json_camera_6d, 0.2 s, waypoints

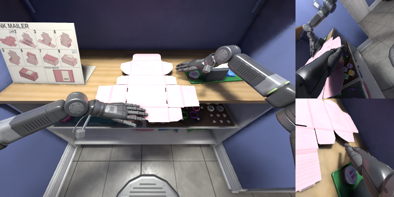R 252 -126 644, 4 56 83, -68 -60 43, 28, tips 56 104 74, 26 141 101, 4 153 101, -18 145 98, -39 121 88. L -106 111 519, 19 50 84, -98 17 12, 29, tips 56 -104 74, 26 -141 100, 4 -154 101, -18 -145 97, -39 -121 88. Base. Head 0 40. Camera 1267, 0 -66 -76
{"right": {"position": [0.252, -0.126, 0.644], "rotation": [-0.734, 0.579, -0.355, -0.678, -0.596, 0.430], "gripper": 0.028, "thumb": [0.056, 0.104, 0.074], "index": [0.026, 0.141, 0.101], "middle": [0.004, 0.153, 0.101], "ring": [-0.018, 0.145, 0.098], "little": [-0.039, 0.121, 0.088]}, "left": {"position": [-0.106, 0.111, 0.519], "rotation": [0.082, 0.847, -0.524, -0.978, 0.170, 0.121], "gripper": 0.029, "thumb": [0.056, -0.104, 0.074], "index": [0.026, -0.141, 0.100], "middle": [0.004, -0.154, 0.101], "ring": [-0.018, -0.145, 0.097], "little": [-0.039, -0.121, 0.088]}, "base": [0.000, 0.000, 0.000], "head": [0.002, 0.698]}

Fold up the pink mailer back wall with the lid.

{"right": {"position": [0.236, -0.128, 0.656], "rotation": [-0.705, 0.617, -0.350, -0.708, -0.598, 0.375], "gripper": 0.028, "thumb": [0.056, 0.104, 0.074], "index": [0.026, 0.144, 0.097], "middle": [0.004, 0.154, 0.101], "ring": [-0.018, 0.145, 0.098], "little": [-0.040, 0.123, 0.084]}, "left": {"position": [-0.107, 0.111, 0.535], "rotation": [0.036, 0.896, -0.442, -0.982, 0.113, 0.149], "gripper": 0.028, "thumb": [0.056, -0.105, 0.075], "index": [0.026, -0.144, 0.097], "middle": [0.004, -0.153, 0.102], "ring": [-0.018, -0.145, 0.097], "little": [-0.040, -0.122, 0.085]}, "base": [0.000, 0.000, 0.000], "head": [0.002, 0.697]}
